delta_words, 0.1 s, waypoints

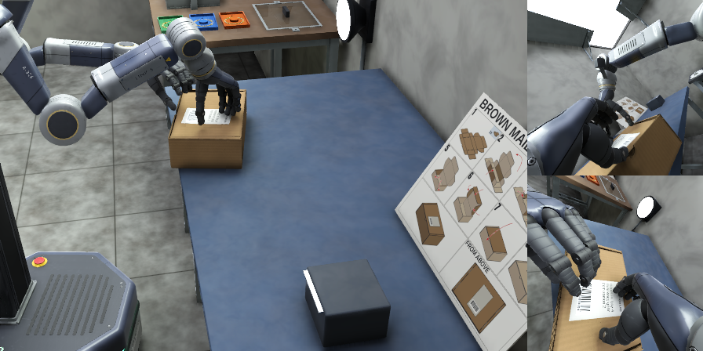R -118 718 1342, -6 99 -9, 57 11 81, 68, tips 15 5 125, 21 88 125, 4 88 125, -12 89 122, -27 89 109. L -210 701 1391, 55 57 -61, -39 82 42, 52, tips 15 -15 125, 21 -82 126, 4 -82 125, -12 -80 122, -27 -83 110. Base. Camera 1638, 0 55 83, 100 0 0

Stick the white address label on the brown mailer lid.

R left 2 down 7 near 3 tipnear 1 cw 1 tipleft 1 open 4t500500500i500499500m499506502r500500500l500501499 L left 32 up 5 away 22 tipaway 0 open 19t500512500i500492500m501492500r500492500l500494500 B500501500
